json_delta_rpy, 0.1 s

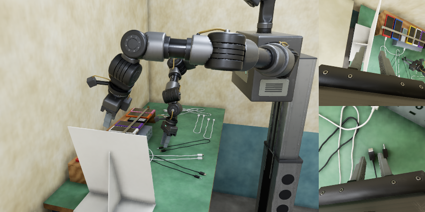R 497 -92 45, 28 12 -95, 41 -91 0, 30. L 673 431 402, 34 -34 -87, -24 -93 27, 35. Base. Camera 484 1240 732, 3 -94 -33, -100 -3 0

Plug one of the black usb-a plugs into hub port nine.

{"right": {"position": {"x": 0.4, "y": 1.1, "z": -7.4}, "rotation": {"roll": 0.2, "pitch": 0.5, "yaw": -1.0}}}
